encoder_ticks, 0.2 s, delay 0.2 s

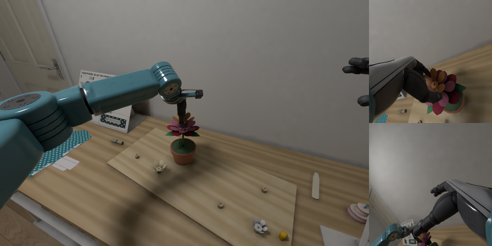R joints 39 43 7 126 75 -49 76, 503 -211 457, 26 97 -3, 94 -24 23, 96, tips 15 -12 123, 21 106 124, 4 106 125. L joints 101 26 -86 72 60 -69 63, 686 143 221, 5 -12 -99, -98 -17 -3, 34, tips 15 -13 124, 15 -80 125, 6 -44 73. Torso joints 274. Base. Camera 168 20 550, 82 19 -54, 22 -97 0
2491,2535,2125,3478,2896,1485,2913,96,15,-12,123,21,106,124,4,106,125,3194,2339,1070,2868,2734,1262,2768,34,15,-13,124,15,-80,125,6,-44,73,274,0,0,2048

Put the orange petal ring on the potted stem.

2490,2535,2125,3478,2896,1485,2913,96,15,-12,123,21,106,124,4,106,125,3180,2340,1068,2872,2722,1272,2776,31,15,-15,124,15,-77,125,6,-44,73,274,0,0,2048
